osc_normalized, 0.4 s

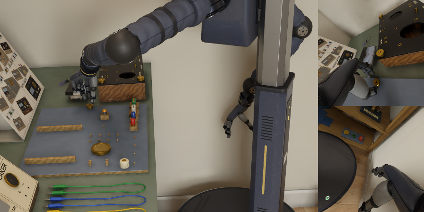R 70 -265 533, -33 -3 -94, 94 7 -33, 96, tips 15 -12 123, 21 106 124, 4 106 125, -13 107 122, -28 104 102. L 482 266 871, -1 0 -100, -83 56 1, 31, tips 15 -24 125, 24 -70 126, 6 -70 125, -10 -41 66, -22 -39 59. Base. Camera -462 1712 1658, 38 -82 -44, -91 -41 -4

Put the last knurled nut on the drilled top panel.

[0.000, 0.000, 0.000, 0.000, 0.000, 0.000, -1.00, 0.000, 0.000, 0.000, 0.000, 0.000, 0.000, 0.000, 0.000, 0.000, 0.000, 0.000, 0.000, 0.000, 0.000, 0.000, 0.007, 0.002, -0.151, 0.000, 0.000, 0.000, 0.36, 0.000, 0.000, 0.000, 0.000, 0.000, 0.000, 0.000, 0.000, 0.000, 0.000, 0.000, 0.000, 0.000, 0.000, 0.000, 0.000, 0.000, 0.000]
